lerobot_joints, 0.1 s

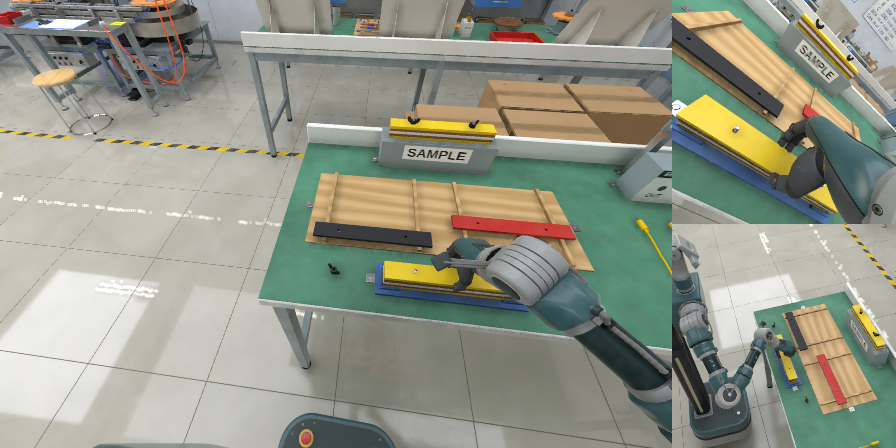R joints 20 59 -32 131 35 -80 49, 446 -200 48, -3 -1 -100, 100 3 -3, 38, tips 15 20 125, 24 73 125, 6 73 125, -10 43 56, -22 42 51. Torso joints 662. Base. Camera 128 7 572, 62 10 -78, 16 -99 0
{"j1.pos": 19.9, "j2.pos": 58.6, "j3.pos": -32.2, "j4.pos": 131.1, "j5.pos": 34.6, "j6.pos": -80.0, "j7.pos": 49.4, "grip.pos": 40, "thumb_x.pos": 15.2, "thumb_y.pos": 19.6, "thumb_z.pos": 124.5, "index_x.pos": 24.2, "index_y.pos": 72.7, "index_z.pos": 125.4, "middle_x.pos": 6.5, "middle_y.pos": 72.8, "middle_z.pos": 125.3, "ring_x.pos": -10.4, "ring_y.pos": 42.5, "ring_z.pos": 55.9, "little_x.pos": -21.8, "little_y.pos": 41.6, "little_z.pos": 51.3, "t1.pos": 662.2, "forward.pos": 0.0, "left.pos": 0.0, "turn_left.pos": 0.0}

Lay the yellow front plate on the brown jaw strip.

{"j1.pos": 16.6, "j2.pos": 60.7, "j3.pos": -31.9, "j4.pos": 132.7, "j5.pos": 30.1, "j6.pos": -75.3, "j7.pos": 51.8, "grip.pos": 25, "thumb_x.pos": 18.1, "thumb_y.pos": 48.1, "thumb_z.pos": 116.7, "index_x.pos": 22.3, "index_y.pos": 59.3, "index_z.pos": 122.4, "middle_x.pos": 5.6, "middle_y.pos": 58.4, "middle_z.pos": 120.7, "ring_x.pos": -10.1, "ring_y.pos": 42.4, "ring_z.pos": 55.7, "little_x.pos": -21.1, "little_y.pos": 40.7, "little_z.pos": 52.2, "t1.pos": 662.3, "forward.pos": 0.0, "left.pos": 0.0, "turn_left.pos": 0.0}
